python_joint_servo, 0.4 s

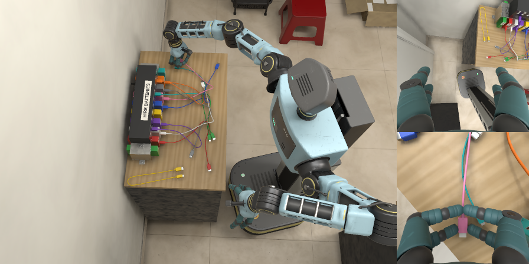R joints 38 68 -49 47 89 -85 -67, 372 -598 821, -15 18 -97, 78 63 0, 0, tips 19 -6 108, 19 7 108, -19 15 108, -19 -15 108. L joints 24 140 0 139 -35 53 -71, 345 227 1154, 29 -21 -93, -21 -97 15, 112, tips 19 66 131, 19 -66 131, -19 -66 131, -19 66 131. Torso joints 728. Base. Camera 522 477 2435, -8 -39 -92, -97 22 -1
right.servo_j([0.665, 1.189, -0.855, 0.816, 1.545, -1.480, -1.169])
right.gripper.move(0.000)
right.move_thumb(0.019, -0.006, 0.108)
right.move_index(0.019, 0.007, 0.108)
right.move_middle(-0.019, 0.015, 0.108)
right.move_ring(-0.019, -0.015, 0.108)
left.servo_j([0.411, 2.444, 0.007, 2.434, -0.614, 0.928, -1.243])
left.gripper.move(0.112)
left.move_thumb(0.019, 0.066, 0.131)
left.move_index(0.019, -0.066, 0.131)
left.move_middle(-0.019, -0.066, 0.131)
left.move_ring(-0.019, 0.066, 0.131)
torso.move(0.728)
base.move(0.000, 0.000, 0.000)

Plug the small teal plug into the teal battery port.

right.servo_j([0.303, 1.457, -0.834, 1.090, 1.899, -1.246, -0.942])
right.move_index(0.019, 0.007, 0.107)
right.move_middle(-0.019, 0.014, 0.108)
right.move_ring(-0.019, -0.014, 0.108)
left.servo_j([0.407, 2.444, 0.008, 2.432, -0.616, 0.927, -1.243])
